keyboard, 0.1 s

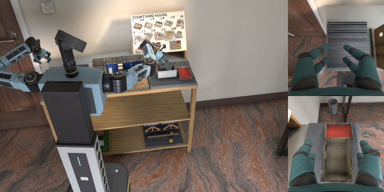R 126 1180 1753, 71 70 6, 9 0 -100, 112, tips 19 -66 131, 19 66 131, -19 66 131, -19 -65 132. L -727 1046 1636, -6 85 53, 99 0 11, 35, tips 19 26 131, 19 -26 131, -19 -26 131, -19 26 131. Base. Camera 1307, -3 65 76, 100 4 0

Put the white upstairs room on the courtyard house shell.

R> f1 x1 thumb 0 3 0 index 0 -4 1 middle 0 -4 1 ring 0 4 1
